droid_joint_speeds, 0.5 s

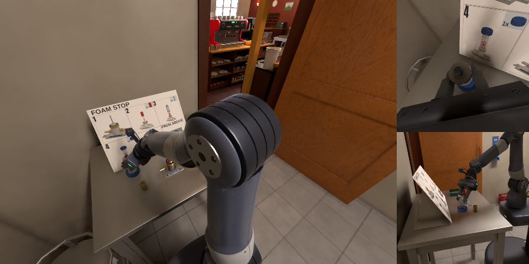R joints -16 16 105 -127 -29 -72, 497 217 103, 47 54 -70, 74 -67 -1, 35. Torso joints 403. Camera 18 118 580, 70 -33 -63, -43 -91 0

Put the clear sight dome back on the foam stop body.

[0.38, -0.44, -0.01, -0.44, -0.35, 0.51, 1.00, 0.000]
